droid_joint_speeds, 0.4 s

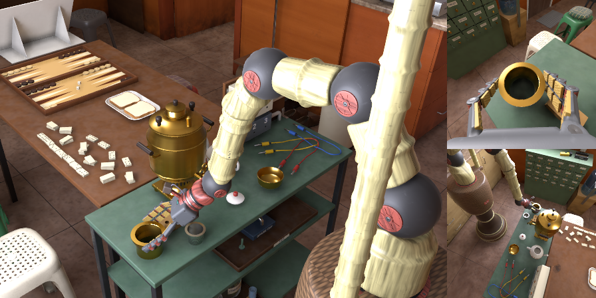R joints -13 35 55 74 118 37 20, 623 294 66, 35 63 -70, 87 -49 -1, 102. Torso joints 327. Camera -384 671 1125, 69 -43 -58, -52 -86 2

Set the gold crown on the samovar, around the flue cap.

[0.01, -0.17, -0.05, 0.15, -0.09, -0.03, 0.10, 0.31, 0.000]
